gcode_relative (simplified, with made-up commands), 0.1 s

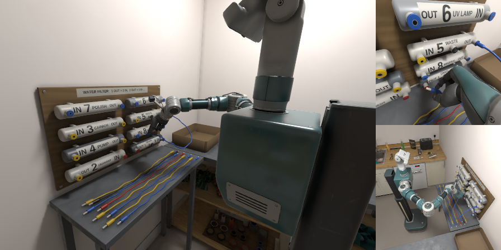R 656 -156 209, 27 44 -86, 78 -62 -7, 2, tips 15 35 125, 16 58 126, 6 45 63, -10 43 56, -22 42 51. Base. Camera -34 412 505, 58 -77 -27, -79 -61 5

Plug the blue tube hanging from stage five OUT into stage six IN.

G91 G1 X1.2 Y-7.5 Z10.2 A-0.1 B0.0 C-1.5 S0.0
